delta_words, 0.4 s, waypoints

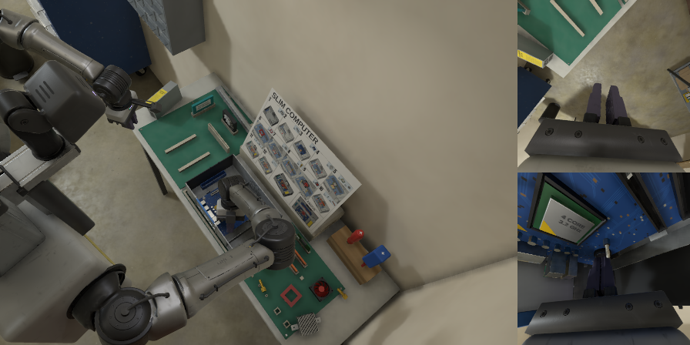R -6 1215 379, -1 87 -49, 100 1 0, 0. L -323 929 611, 0 100 0, -28 0 -96, 12. Base. Camera 1254, 7 90 44, 100 -8 0

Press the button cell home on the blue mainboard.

R up 8 tipaway 1 tipright 1 open 5 L down 1 tipaway 0 B500500500
